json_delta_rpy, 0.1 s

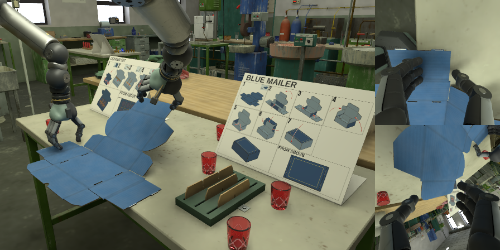R 667 -98 982, 25 68 -68, -62 66 43, 80, tips 0 -50 145, 23 48 147, 0 48 147, -23 48 147. L 479 212 803, 0 0 -100, 100 1 0, 60, tips 0 39 145, 23 -38 147, 0 -38 146, -23 -38 147. Base. Camera 99 -823 1220, 65 68 -33, 72 -69 -1

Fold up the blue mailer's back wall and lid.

{"left": {"position": {"x": -1.1, "y": -0.5, "z": -0.4}, "rotation": {"roll": 0.0, "pitch": 0.0, "yaw": 0.5}, "grip": 0.40, "thumb": {"thumb_x": 0.0, "thumb_y": -1.0, "thumb_z": 0.0}, "middle": {"middle_x": 0.0, "middle_y": 1.0, "middle_z": 0.0}, "ring": {"ring_x": 0.0, "ring_y": 1.2, "ring_z": 0.0}}}
